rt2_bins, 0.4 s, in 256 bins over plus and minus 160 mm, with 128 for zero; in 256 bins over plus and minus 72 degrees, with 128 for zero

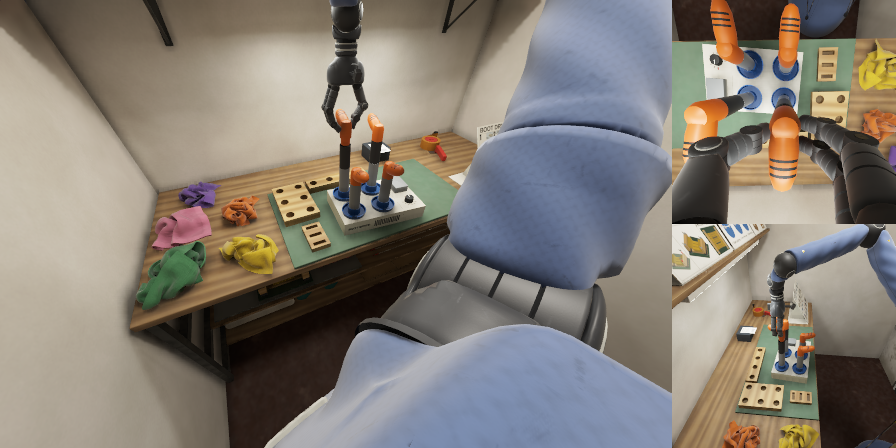R 613 -627 354, -4 3 -100, 45 89 1, 30, tips 0 -26 176, 15 27 178, -15 26 177. Base. Head -46 44. Camera 111 -67 629, 50 -51 -70, -72 -70 0

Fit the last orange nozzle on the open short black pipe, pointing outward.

0 129 128 113 128 128 128 231 128 128 128 128 128 128 128 128 128 128 128 128 128 128
